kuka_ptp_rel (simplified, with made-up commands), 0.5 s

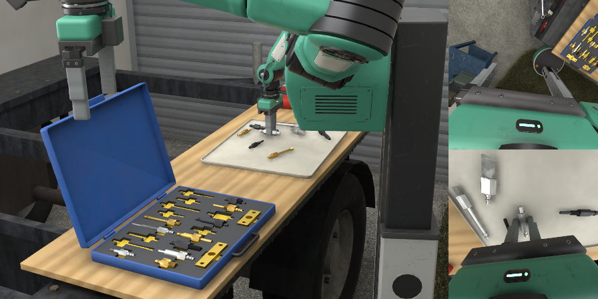R joints 47 92 -106 77 -67 34 -8, 256 -765 22, 0 0 -100, 33 94 0, 21. L joints 24 111 -7 107 114 -101 13, 389 558 551, 0 0 -100, 0 -100 0, 110. Torso joints 862. Base. Camera 64 1437 827, 15 -92 -37, -99 -15 -4

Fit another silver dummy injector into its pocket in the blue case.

R: PTP_REL {A1 1.25, A2 5.30, A3 4.16, A4 6.87, A5 -6.77, A6 4.22, A7 5.59}
R: GRIP(0.0)
L: PTP_REL {A1 0.12, A2 -0.01, A3 -0.11, A4 0.00, A5 -0.01, A6 -0.01, A7 -0.04}
